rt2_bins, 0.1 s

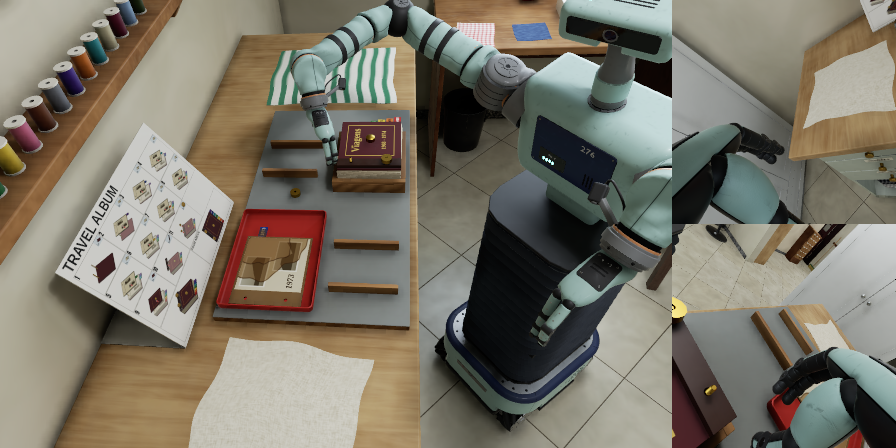R 465 -392 1041, -1 1 -100, 38 92 0, 37, tips 13 14 104, 20 64 105, 5 64 106. L 497 259 1205, 0 0 -100, -100 0 0, 81, tips 13 10 103, 18 -89 104, 3 -90 105. Base. Camera 903 391 1798, -32 -58 -75, -82 56 -8

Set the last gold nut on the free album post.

0 142 119 128 128 128 128 138 128 128 128 128 128 128 128 128 128 128 128 128 128 128 128 0 128 128 128 128 128 128 128 128 128 128 128 128
